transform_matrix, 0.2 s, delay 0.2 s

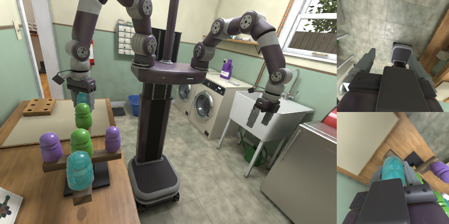R 221 -476 1021, 0 0 -100, 60 80 0, 56. L 515 250 1039, 0 0 -100, 0 -100 0, 94. Base. Camera 896 -428 1351, -79 42 -45, 40 91 15
right matrix: -0.798 0.602 0.004 0.221 0.602 0.798 0.003 -0.476 -0.002 0.005 -1.000 1.021; gripper: 0.056
left matrix: 1.000 0.000 -0.002 0.515 0.000 -1.000 0.001 0.250 -0.002 -0.001 -1.000 1.039; gripper: 0.094
base: 0.000 0.000 0.000

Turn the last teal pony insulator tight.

right matrix: -0.679 0.735 0.002 0.220 0.735 0.679 0.000 -0.476 -0.001 0.002 -1.000 1.021; gripper: 0.075
left matrix: 1.000 0.000 -0.003 0.515 0.000 -1.000 0.002 0.251 -0.003 -0.002 -1.000 1.039
